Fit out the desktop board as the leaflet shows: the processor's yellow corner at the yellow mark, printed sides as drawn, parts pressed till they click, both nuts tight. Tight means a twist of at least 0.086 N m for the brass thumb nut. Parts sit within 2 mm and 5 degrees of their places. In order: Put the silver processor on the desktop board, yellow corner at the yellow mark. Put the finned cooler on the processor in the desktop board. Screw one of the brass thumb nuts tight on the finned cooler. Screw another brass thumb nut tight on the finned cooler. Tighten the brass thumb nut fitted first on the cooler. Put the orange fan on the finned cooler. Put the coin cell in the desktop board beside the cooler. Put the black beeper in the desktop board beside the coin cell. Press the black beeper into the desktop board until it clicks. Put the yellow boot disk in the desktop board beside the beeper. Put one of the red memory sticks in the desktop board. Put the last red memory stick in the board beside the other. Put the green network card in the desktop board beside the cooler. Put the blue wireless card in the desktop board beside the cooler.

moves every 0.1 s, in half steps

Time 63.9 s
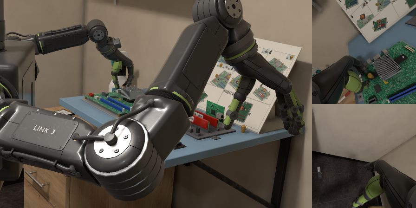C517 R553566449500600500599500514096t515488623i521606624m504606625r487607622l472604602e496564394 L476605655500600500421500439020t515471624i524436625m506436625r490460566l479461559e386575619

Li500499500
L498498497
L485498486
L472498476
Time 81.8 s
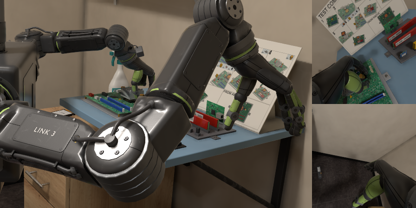C517 R553566449500600500599500514096t515488623i521606624m504606625r487607622l472604602e496564394 L496605623500600500421500439021t515471624i523442624m506430627r490460566l478461560e402570623

L509500528i501494502m501511497
L484498535i501494502m500503499
L465498514m500497501
L462498486
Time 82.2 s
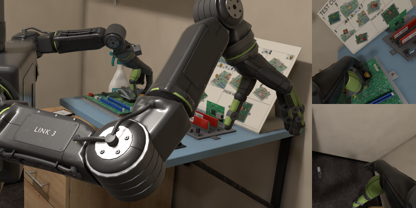C517 R553566449500600500599500514096t515488623i521606624m504606625r487607622l472604602e496564394 L493605628500600499421500439021t515471624i524432626m506437625r490460566l478461560e399570623

L479496476m500497501
L496498478
L504500479i499512497
L508500477i498513497
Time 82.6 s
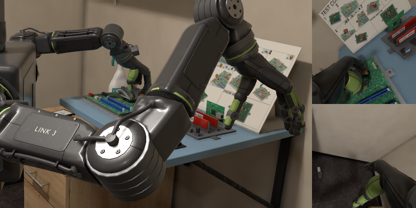C517 R553566449500600500599500514096t515488623i521606624m504606625r487607622l472604602e496564394 L492605626500600500422500438025t515471624i525427627m505434626r490460566l478461560e397570623

L512500473i498514497
L516498471i498515497
L527498482i498514496
L534500502i498509497m502509498
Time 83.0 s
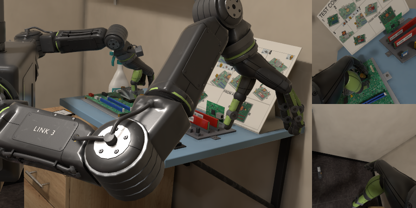C517 R553566449500600500599500514096t515488623i521606624m504606625r487607622l472604602e496564394 L496605624500600499421499439019t515471624i523443623m506432626r490460566l478461560e401569623

L511500524i500497501m501510497
L482500533i501493503m500502499
L464498515i501493502m500499500
L463496488
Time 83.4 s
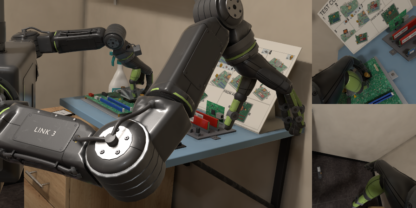C517 R553566449500600500599500514096t515488623i521606624m504606625r487607622l472604602e496564394 L493605628500600499421500439022t515471624i524432626m506436625r490460566l478461560e399570623

L479496476
L496500478
L504500479i498512498
L508500477i498513498
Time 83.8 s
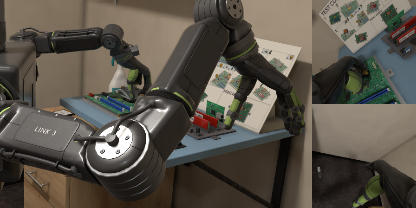C517 R553566449500600500599500514096t515488623i521606624m504606625r487607622l472604602e496564394 L492605626500600500422500438025t515471624i525427627m505435625r490460566l478461560e397570623

L512498473i498515497
L516498471i498516497
L527498482i498516496
L534500499i498511497m502507499
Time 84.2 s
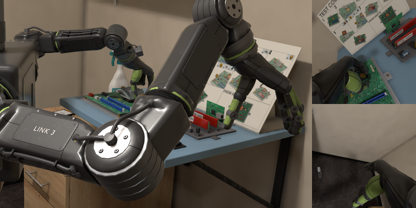C517 R553566449500600500599500514096t515488623i521606624m504606625r487607622l472604602e496564394 L496605624500600499421499439019t515471624i523443623m506431626r490460566l478461560e401569623

L514500522i500498500m502509498
L485498536i501493502m501503499
L478498527i501492502m500499500
hold
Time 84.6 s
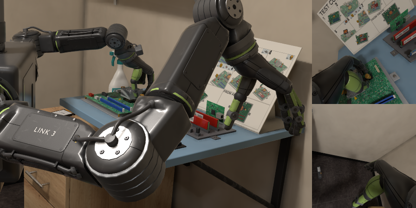C517 R553566449500600500599500514096t515488623i521606624m504606625r487607622l472604602e496564394 L495605630500600499421499439020t515471624i524436625m507436625r490460566l478461560e400569623

hold
hold
hold
L484498489
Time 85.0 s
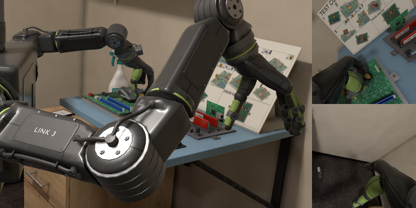C517 R553566449500600500599500514096t515488623i521606624m504606625r487607622l472604602e496564394 L494605629500600499421499439021t515471624i524435625m506435625r490460566l478461560e400569623

Re502500499 L471498482502500499500e476512495
L480498480
L498500481i499506499
L506500481i499511498
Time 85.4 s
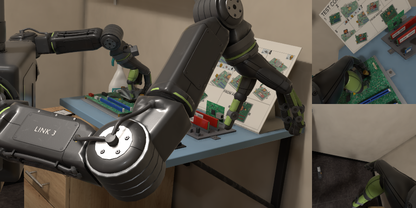C517 R553566449500600500599500514096t515488623i521606624m504606625r487607622l472604602e496564394 L492605626501600500421501439025t515471624i525428626m506435625r490460566l478461560e397571623

L507498480501500502500i498512498
L511500474i498512498
L515500476i498512498m501503500
L524500492m501507499
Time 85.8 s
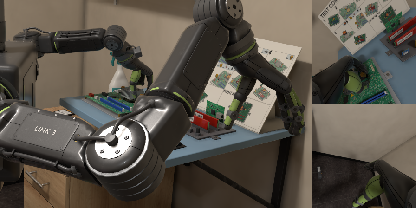C517 R553566449500600500599500514096t515488623i521606624m504606625r487607622l472604602e496564394 L495605624500600501421501438022t515471624i523440624m506428627r490460566l478461560e400570623

L528500514i500499500m501511497
L506498531i501495501m500508497
L478498534i501495501m500501500
L463498510m500498501
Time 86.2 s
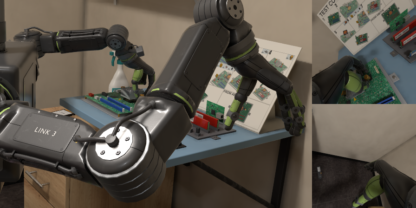C517 R553566449500600500599500514096t515488623i521606624m504606625r487607622l472604602e496564394 L494605629500600500421500439019t515471624i524436625m507437625r490460566l478461560e401570623

L464496485
L482496476
L500498477
L508500477i498511498
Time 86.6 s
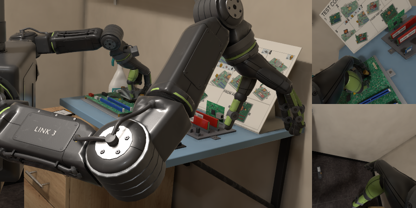C517 R553566449500600500599500514096t515488623i521606624m504606625r487607622l472604602e496564394 L492605626500600501421501438025t515471624i525428627m506435625r490460566l478461560e397570623

L509498478i498512498
L509498476i498512497
L514498475i498512497
L524500489i498510497m501506498
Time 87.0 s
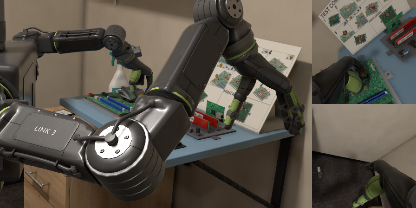C517 R553566449500600500599500514096t515488623i521606624m504606625r487607622l472604602e496564394 L495605624500600501421501438022t515471624i523440624m506428627r490460566l478461560e400570623

L530500513i500501500m501510497
L508498531i501496501m500508497
L480498533i501495502m500501500
L463498510i501496501m500499501
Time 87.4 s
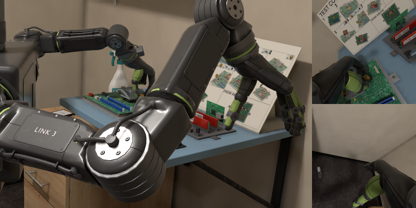C517 R553566449500600500599500514096t515488623i521606624m504606625r487607622l472604602e496564394 L495605629500600500421500439019t515471624i524437625m507437625r490460566l478461560e401569623

L464496485m500498501
L482496476
L499498478i499506499
L508500477i498511498
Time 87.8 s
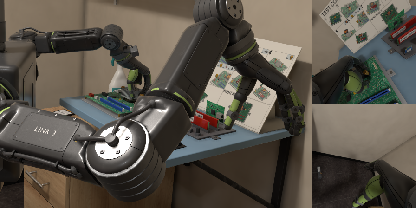C517 R553566449500600500599500514096t515488623i521606624m504606625r487607622l472604602e496564394 L492605626500600501421501438025t515471624i525427627m506435625r490460566l478461560e397570623

L509500478i498512498
L509498476i498512498
L514498475i498512497
L524500489i498511497m501507498
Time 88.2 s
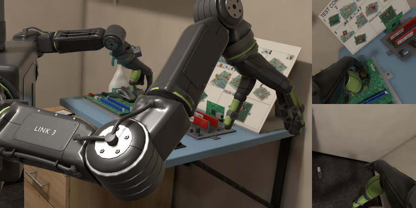C517 R553566449500600500599500514096t515488623i521606624m504606625r487607622l472604602e496564394 L495605624500600501421501438023t515471624i523440624m506428627r490460566l478461560e400569623

L530500513i500502499m501511497
L507498530i501495501m500509497
L480498533i501494502m500501500
L464498512m500498501
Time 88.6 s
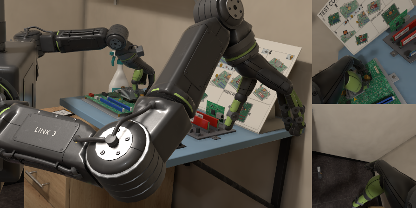C517 R553566449500600500599500514096t515488623i521606624m504606625r487607622l472604602e496564394 L495605629500600500421500439019t515471624i523436625m507437624r490460566l478461560e400569623

Re502500499 L464498485e468516494
L482496476
L500498477m500499500
L508500477i499511498
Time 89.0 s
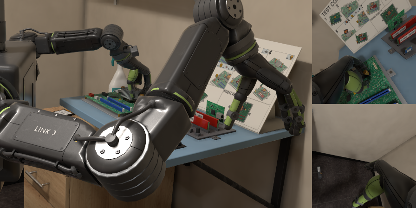C517 R553566449500600500599500514096t515488623i521606624m504606625r487607622l472604602e496564394 L492605626500600501421501438025t515471624i524427627m506435625r490460566l478461560e397571623

L509500478i499512497
L509498476i499513497
L514498475i498512497m501503500
L523500490i498509498m501507499
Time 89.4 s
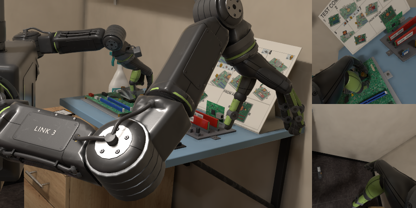C517 R553566449500600500599500514096t515488623i521606624m504606625r487607622l472604602e496564394 L495605624500600501421501438022t515471624i523440624m506428627r490460566l478461560e400570623

L530500513i500501500m501511497
L508498531i501495501m500509497
L480498533m500502499
L463498510i500496501m500498501
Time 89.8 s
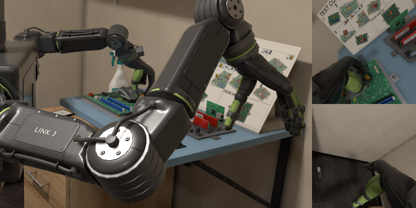C517 R553566449500600500599500514096t515488623i521606624m504606625r487607622l472604602e496564394 L494605629500600500421500439019t515471624i524437625m507438624r490460566l478461560e400570623

L464496485
L482496476
L498500477
L508500477i499511498
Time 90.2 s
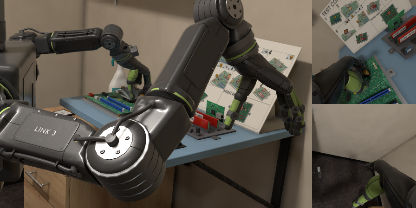C517 R553566449500600500599500514096t515488623i521606624m504606625r487607622l472604602e496564394 L492605626500600501421501438025t515471624i524427627m506435625r490460566l478461560e397571623

L509500478i499513498
L511498474i499514498
L514498475i499513497
L524500489i498511497m501506498
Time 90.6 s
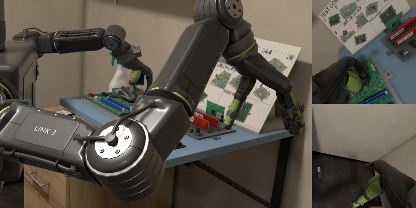C517 R553566449500600500599500514096t515488623i521606624m504606625r487607622l472604602e496564394 L494605624500600501421501438022t515471624i523440624m506427627r490460566l478461560e400570623

L528500511i500501499m501511497
L507498530i500495501m500509497
L482498536i501494502m500502500
L481498524m500498501
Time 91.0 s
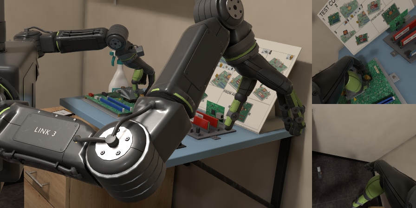C517 R553566449500600500599500514096t515488623i521606624m504606625r487607622l472604602e496564394 L495605630500600500421500439019t515471624i524436625m507437625r490460566l478461560e400570623

hold
Li500499500
hold
L496498495
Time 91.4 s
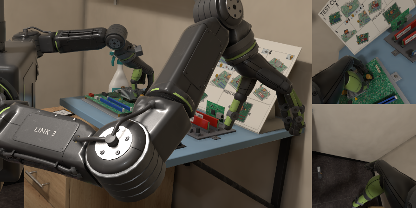C517 R553566449500600500599500514096t515488623i521606624m504606625r487607622l472604602e496564394 L495605630500600501421500439021t515471624i524435625m507436625r490460566l478461560e400570623

L482498486
L470498477
L482498476
L499500478498500501500i499506499
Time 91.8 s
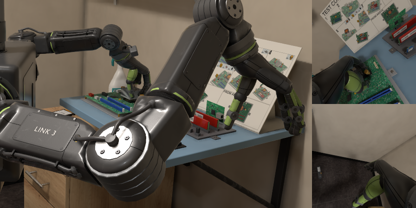C517 R553566449500600500599500514096t515488623i521606624m504606625r487607622l472604602e496564394 L491605627501600501421501438025t515471624i525426627m507435625r490460566l478461560e396571622

L508500477i499511498
L509498478i499513498
L509498476i498513497
L514498475i498513497
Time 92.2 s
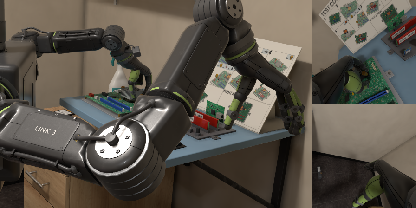C517 R553566449500600500599500514096t515488623i521606624m504606625r487607622l472604602e496564394 L493605625500600501422501438025t515471624i524435625m505428627r490460566l478461560e399570623

L526498491i498510497m501507498
L530500513i500501500m501511497
L507498530i501495501m500509497
L480498533i501494502m500501500
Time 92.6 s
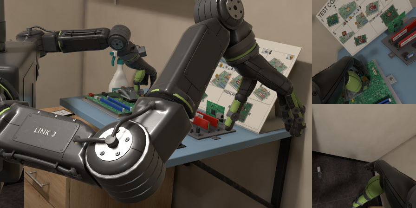C517 R553566449500600500599500514096t515488623i521606624m504606625r487607622l472604602e496564394 L497605628499600500421500439018t515471624i524438624m506438624r490460566l478461560e402569623

L463498510m500498501
L464498485e468514491
L482496476
L499498478
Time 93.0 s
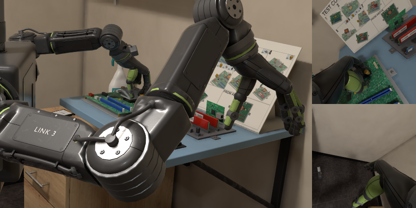C517 R553566449500600500599500514096t515488623i521606624m504606625r487607622l472604602e496564394 L492605627501600500421501438025t515471624i525426627m507436625r490460566l478461560e397571622

L507500480i499511498
L509500478i498513497
L511498474i498513497
L514498475i498513497
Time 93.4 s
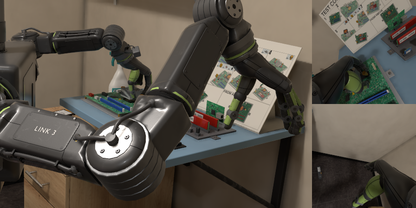C517 R553566450500600500599500514096t515488623i521606624m504606625r487607622l472604602e496564394 L493605625500600501422501437025t515471624i524433626m505430626r490460566l478461560e399570623

L526498488i498512497m501504499
L532500509i499507498m501508498
L509498528i500497501m501508498
L480498533i501494502m500502499
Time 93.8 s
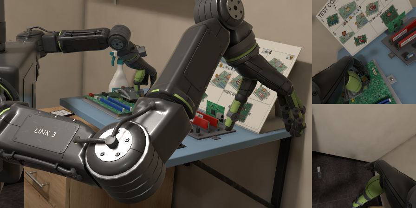C517 R553566448500600500599500514096t515488623i521606624m504606625r487607622l472604602e496564394 L497605628499600500421500439018t515471624i523440624m507437625r490460566l478461560e402569623

L463498510i501494502m500499500
L464498485
L482498476i500499500
L499500478i499506498
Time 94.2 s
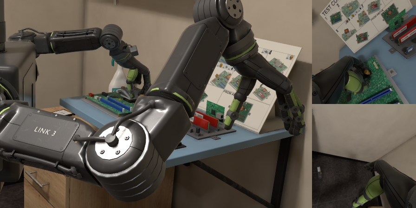C517 R553566449500600500599500514096t515488623i521606624m504606625r487607622l472604602e496564394 L492605627501600501421501438025t515471624i525426627m506435625r490460566l478461560e396571622

L506500478i499511498
L509500478i499513497
L512498476i498513497
L516498475i498514497
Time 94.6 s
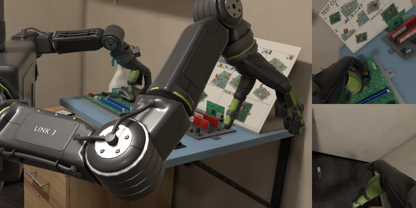C517 R553566450500600500599500514096t515488623i521606624m504606625r487607622l472604602e496564394 L492605626500600501422500437024t515471624i525430626m505435625r490460566l478461560e399570623

L528498487i498514497m501500501
L536498501499502498500i498513497
L518496511500488500500i498505499m502503500
L490498520500470500500i500495501
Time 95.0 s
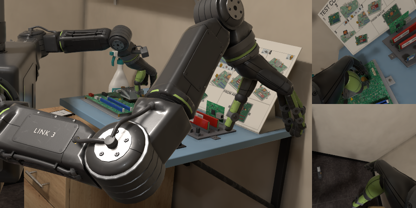C517 R553566448500600500599500514096t515488623i521606624m504606625r487607622l472604602e496565394 L497605627500600500426500433017t515471624i522443623m506435626r490460566l478461560e404569624

L483498510500448500500i501493502
L488498501500434500500i501494501
L499496496502456499500i501497501
L502496496503484500500
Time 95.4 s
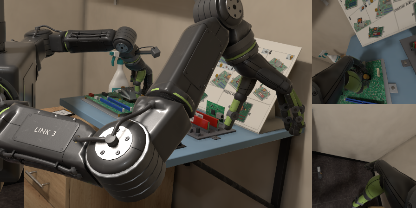C517 R553566449500600500599500514096t515488623i521606624m504606625r487607622l472604602e496564394 L495605628501600500454500411020t515471624i524436625m507436626r490460566l478461560e409568624

L499498498501496502500
hold
Lt500496500i500505500m500506499
hold
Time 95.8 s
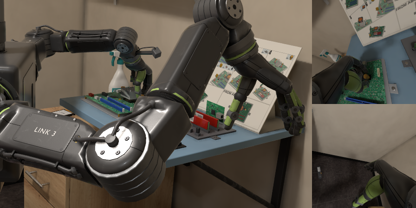C517 R553566449500600500599500514096t515488623i521606624m504606625r487607622l472604602e496564394 L495605628500600500455500411016t515469624i524438626m507439625r490460566l478461560e409568624

L499498496500502500500t500496500i500505500m500506500
Lt500496500i500506500m500505500
Li500506500m500499500
Lt500496500i499501499m500499499
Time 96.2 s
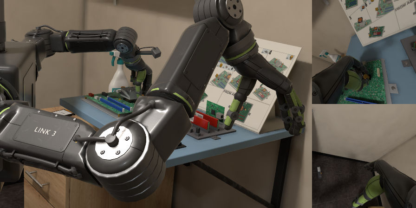C517 R553566449500600500599500514096t515488623i521606624m504606625r487607622l472604602e496564394 L495605628500600500454500411009t515466624i525442626m507441625r490460566l478461560e409568624

L498498497500502500500t500496499i499504499m499504499
Lt501487496i498509497m499510497r500499498l501500498
L499498498500502500500t502483493i498513495m499512495r500500497
L499498498500510500500t502482493r500500497l501500497
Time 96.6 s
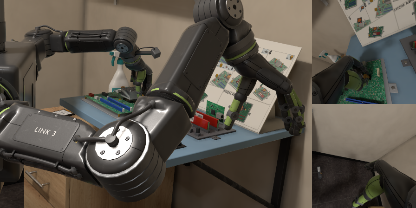C517 R553566449500600500599500514096t515488623i521606624m504606625r487607622l472604602e496564394 L495605628500600500452500412005t515464624i525443626m506444625r490460564l479461558e409568624

L498498497500520500500t502481492i497512495r500500497
L498496497500534500500t502480492r500500497l501500497
L499496498499546498500m500510495r500500497
L499496498499552498500t502479491i496513495r500500497l500500498
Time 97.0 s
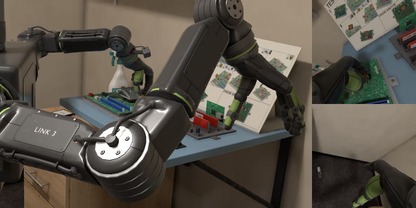C517 R553566449500600500599500514096t515488623i521606624m504606625r487607622l472604602e496564394 L495606628500600500430500429004t517463624i525443625m506445625r490460560l479461555e403569624

L499496498499552498500t501479491r500499497l500500498
Re502500499 L500496497500552500500t500478490i496515494m500510495l500500498e474514495
L500496497500554500500r500499498l500499498
L499496496499554498500
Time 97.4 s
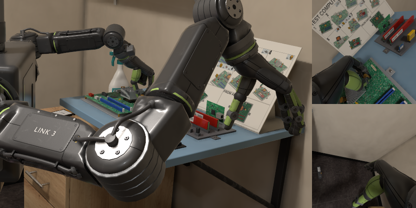C517 R553566449500600500599500514096t515488623i521606624m504606625r487607622l472604602e496564394 L495605628500600500408500462004t517463623i524442626m506445625r490459557l479460552e398571623

L499496496499550498500
L501496494500538500500t499478490r499499499l500499499
L501496494502524499500
L501496494500518500500
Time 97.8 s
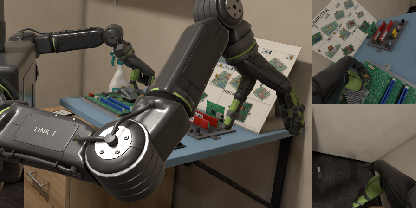C517 R553566449500600500599500514096t515488623i521606624m504606625r487607622l472604602e496564394 L495606628500600500401500486004t517463623i524442626m506445624r490458556l478459551e396571622

L499496496500518500500t498477491m499509496r500498499l500499500
L501496494500518500500
L499496496500520500500
L499496496500532500500
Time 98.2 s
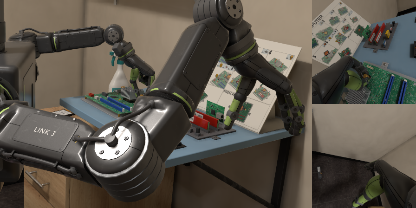C517 R553566449500600500599500514096t515488623i521606624m504606625r487607622l472604602e496564394 L495605628500600500400500501004t517463624i523443626m505446625r490457556l478458551e397571623

L499496496500546500500t497477490
L501496494500552500500
L501496494500550500500
L501496494500530500500
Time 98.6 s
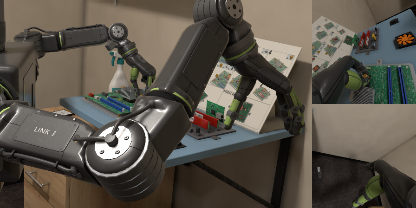C517 R553566449500600500599500514096t515488623i521606624m504606625r487607622l472604602e496564394 L495606628501600500406501535004t517463624i523443626m505446625r490457556l478458551e401570623

hold
Lt496477490
L498496494501502502500
hold
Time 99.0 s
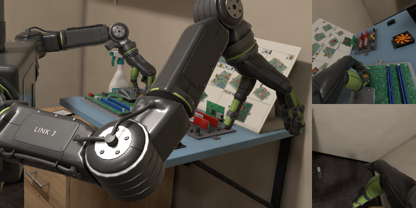C517 R553566449500600500599500514096t515488623i521606624m504606625r487607622l472604602e496564394 L495606628500600500407500537004t517463624i523443626m505446625r490457556l478458551e401570623

Lt495477490
L499496498500500500500
hold
hold
hold
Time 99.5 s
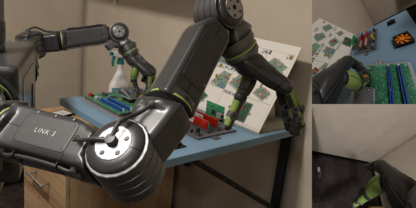C517 R553566449500600500599500514096t515488623i521606624m504606625r487607622l472604602e496564394 L495606628500600500407500537004t517463624i523443626m505446625r490457556l478458551e402570623

L499498498
Lt494477490m500508496
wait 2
Lt496479491i498515494
L500496497500498500500t497489496i499507497m500504498
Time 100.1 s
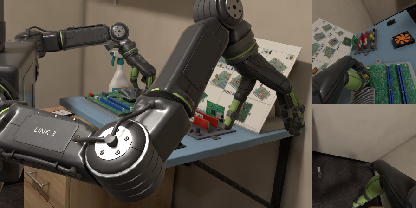C517 R553566449500600500599500514096t515488623i521606624m504606625r487607622l472604602e496564394 L495606628500600500407500537004t516463624i524443626m505446625r490457556l478458551e402570623

L501496494500490500500t500501500i499500500m500499500
L501496494501470502500t500502500i499497500m500498500
L499498496501446502500t500504500i500495500m500496500
L498498494500424500500t499504500i500495500m500493500r500502502l500501502
